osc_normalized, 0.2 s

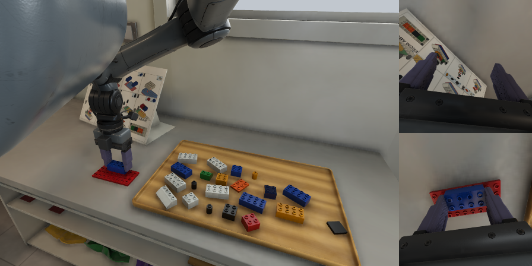R 425 -12 33, 0 0 -100, -41 -91 0, 62. L 632 113 209, 0 0 -100, 0 100 0, 94. Base. Camera -158 -197 451, 87 -10 -47, -11 -99 2

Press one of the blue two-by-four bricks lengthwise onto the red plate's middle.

[0.000, 0.000, 0.031, 0.000, 0.000, 0.000, -0.06, 0.000, 0.000, 0.000, 0.000, 0.000, 0.000, -1.00, 0.000, 0.000, 0.000]
